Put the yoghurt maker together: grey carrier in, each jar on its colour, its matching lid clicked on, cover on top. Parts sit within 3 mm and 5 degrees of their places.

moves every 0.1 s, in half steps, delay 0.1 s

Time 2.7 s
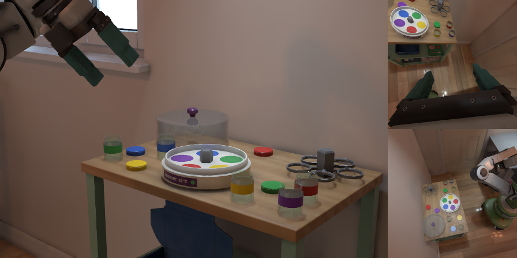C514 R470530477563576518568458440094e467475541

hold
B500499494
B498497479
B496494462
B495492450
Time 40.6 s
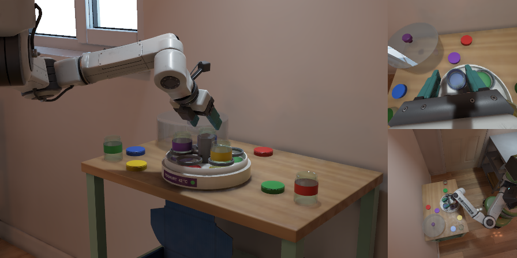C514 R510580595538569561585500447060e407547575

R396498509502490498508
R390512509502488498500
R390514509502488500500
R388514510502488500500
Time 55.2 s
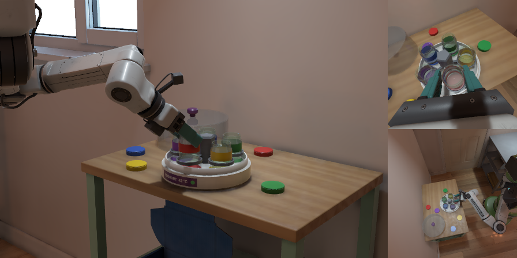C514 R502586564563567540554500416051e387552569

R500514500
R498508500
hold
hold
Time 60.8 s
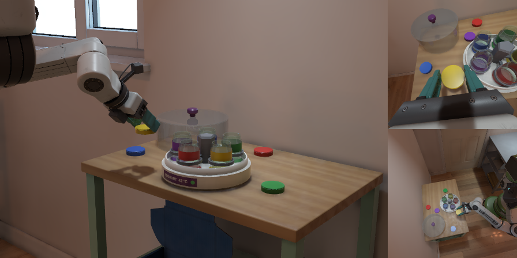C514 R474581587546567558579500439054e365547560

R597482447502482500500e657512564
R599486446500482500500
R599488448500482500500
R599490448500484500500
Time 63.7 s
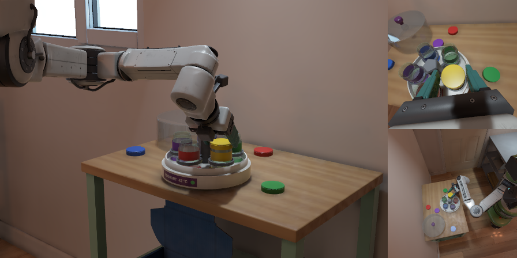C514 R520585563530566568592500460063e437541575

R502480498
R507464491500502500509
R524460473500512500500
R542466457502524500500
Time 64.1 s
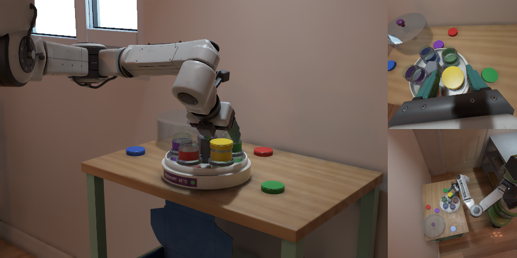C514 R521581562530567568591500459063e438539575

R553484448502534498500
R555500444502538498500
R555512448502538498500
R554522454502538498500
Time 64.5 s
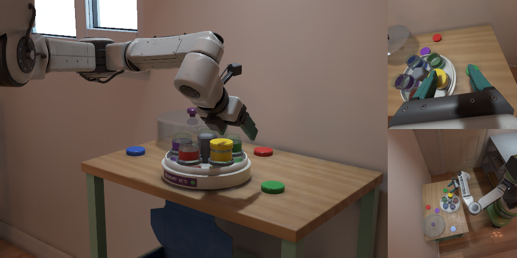C514 R530578552545566561580500441072e444536574

R554548468502528498500
R553572480500518498500
R540584499
R524578515
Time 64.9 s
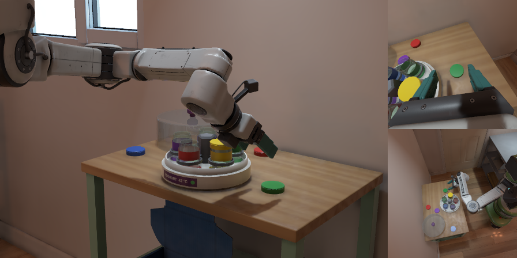C514 R542587545557564551567500425072e448540572

R514560518
R507538511
R503518506
R501510504
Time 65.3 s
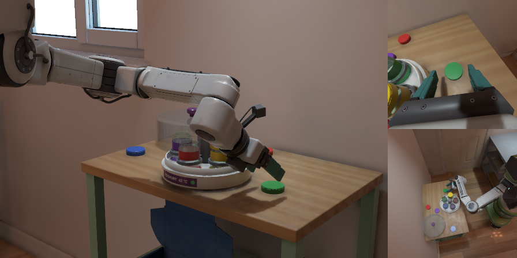C514 R546600548558564550566500425072e448547570

hold
hold
hold
R509514507
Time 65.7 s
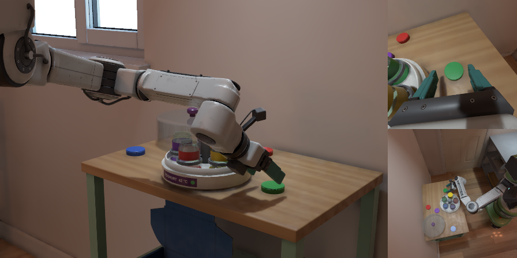C514 R546601548558564550566500425072e448548570

R520528515
R522532515
R519524512500500500471
R511516509
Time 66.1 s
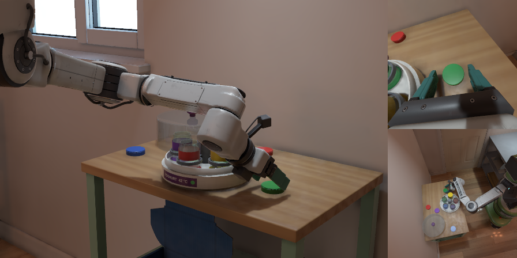C514 R550607551557564550566500425072e449550569

R505510505
hold
hold
hold
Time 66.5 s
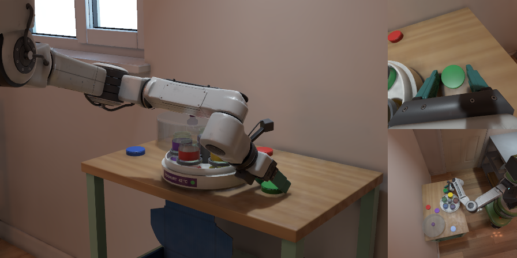C514 R551609552557565550566500425064e450551568

hold
hold
hold
R500480500
R500460500
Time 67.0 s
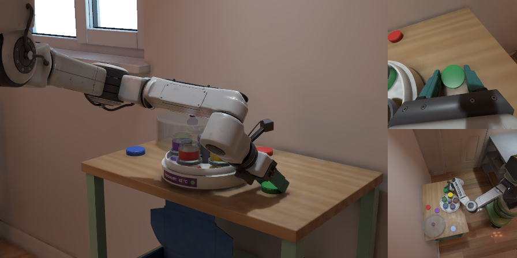C514 R551608552557565550566500425055e450551568

R495432505
R488414515
R474410533500502500500
R462418550500506500500
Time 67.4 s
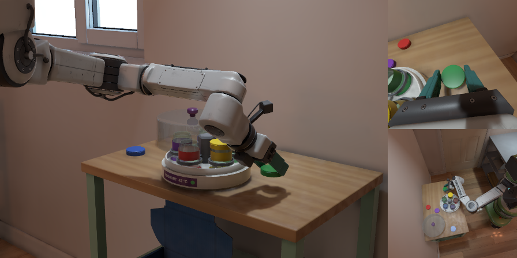C514 R550598553558564550566500425055e448544571

R450432564500508498500
R443446572500508498500
R438456575500508500500
R438460575500508500500
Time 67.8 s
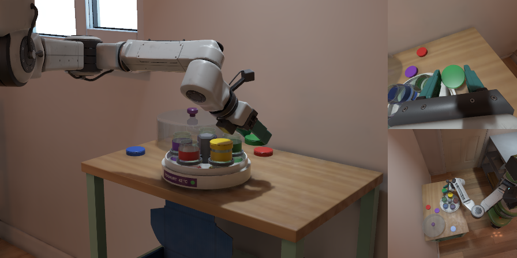C514 R540581566560564548562500422055e432534577

R448474564500508500500
R459492551
R476510529500502500500
R491518511
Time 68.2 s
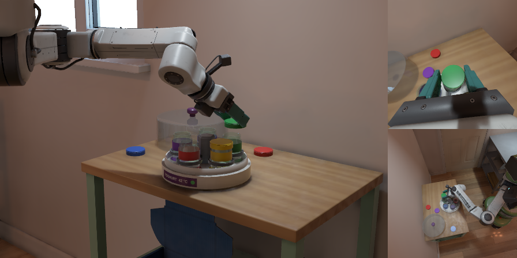C514 R529576579563564544558500419055e414528579

R500518500
R500512498
R500504500
hold
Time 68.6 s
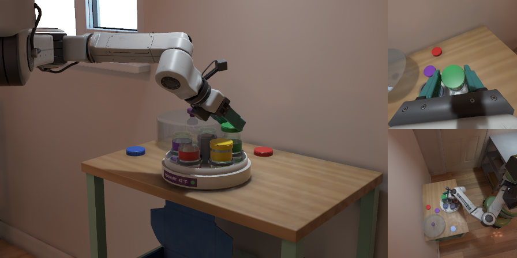C514 R528579580563564544558500418055e412530578

hold
hold
R500510500
R500520498
R500526498
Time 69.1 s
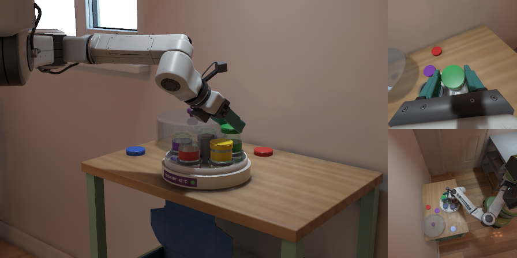C514 R528581581563564544558500418055e412531578

R498526498
R498528500
R500524500
R498524500
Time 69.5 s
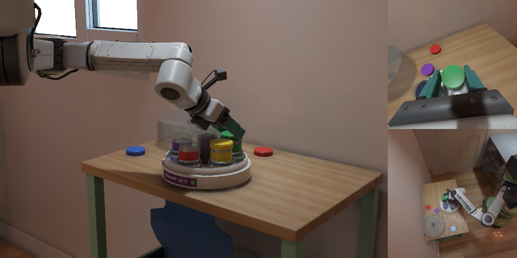C514 R528585581563563545558500418055e412534578

hold
hold
hold
R498510498
R500504498497500506510
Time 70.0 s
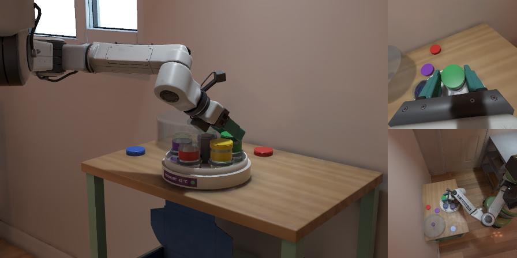C514 R528585581564562545558500418055e412535578

R500504498498500504508
hold
hold
hold
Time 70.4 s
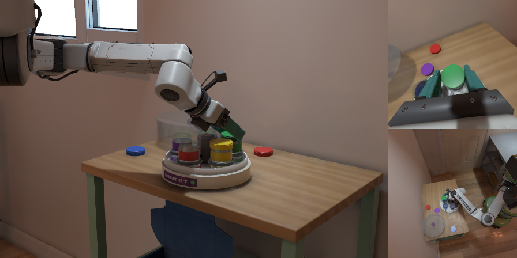C514 R528586581563564545558500418059e412535578

R500498500
R500494500
R500480500
R500466502500498500500
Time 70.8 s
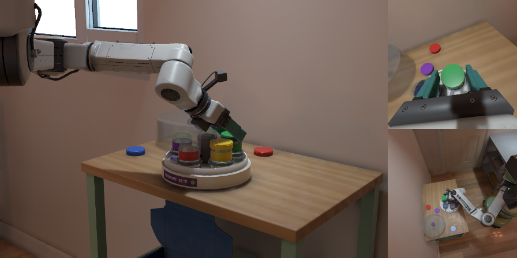C514 R528585580563564544558500418063e412534578

R499460512500490502500
R497464522497482506500
R498478532495474505500
R498492536493466507509
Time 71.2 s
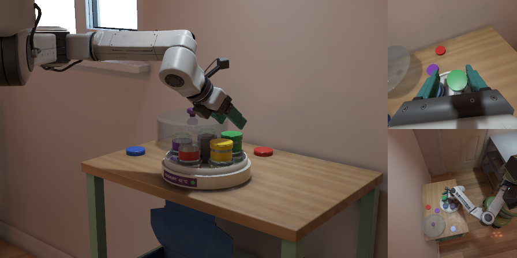C514 R528578584557566549565500424063e414529579

R496502536493464507500
R496502536493464507500
R496504536493464505500
R496504534491464505500
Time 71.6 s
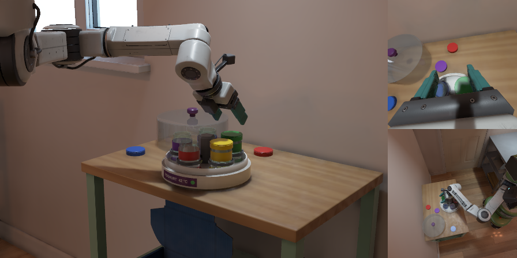C514 R527578592540571558582500443072e422528579

R496504532491464505500
R496502532491462505500
R496504532492464503500
R496504532492464503500
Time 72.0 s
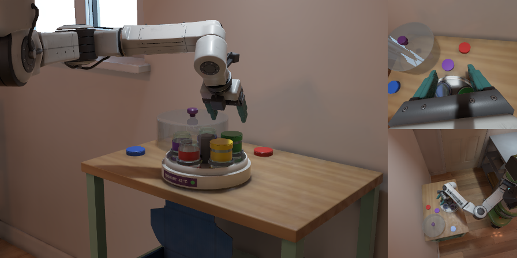C514 R526579599521576561595500467072e431528578

R496502532492464503500
R496502530492464501500
R496504532490464501500
R496504530490464501500
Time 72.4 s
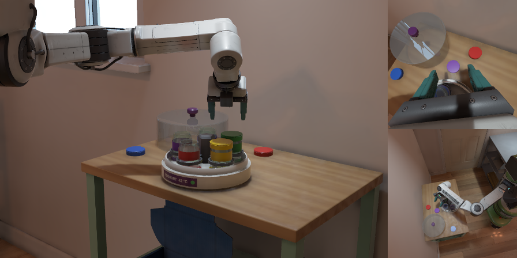C514 R525580605504580559600500493072e439529576

R499504528490464499500
R497506526492464499500
R497510524492464499500
R498516520492466499500
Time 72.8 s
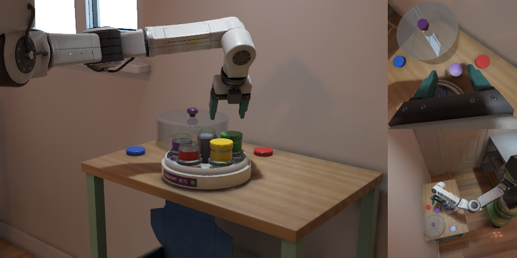C514 R525581611489585552598500520072e447530573

R498532520494478497500
R498546518498490498500
R497544510e506518497
R500530502e502508498
